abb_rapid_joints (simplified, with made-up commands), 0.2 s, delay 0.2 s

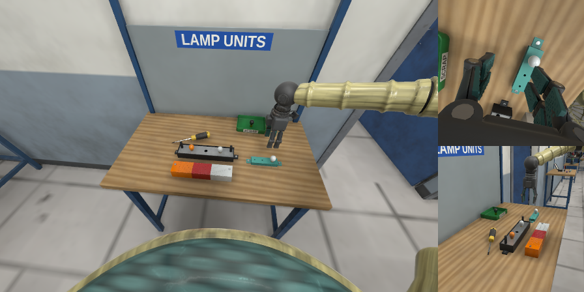R joints 111 45 63 112 -81 -74 -30, 693 -179 118, 1 0 -100, -100 -4 -1, 62. Torso joints 667. Camera 129 8 655, 68 7 -73, 10 -99 0
MoveAbsJ [110.7,45.3,63.0,111.9,-81.5,-73.6,-30.3], v10, fine, tool0;
g_MoveTo 62.0;
Set_torso [667.3];

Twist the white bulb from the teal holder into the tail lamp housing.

MoveAbsJ [111.3,49.1,60.5,118.7,-84.1,-72.3,-27.3], v150, fine, tool0;
Set_torso [668.3];
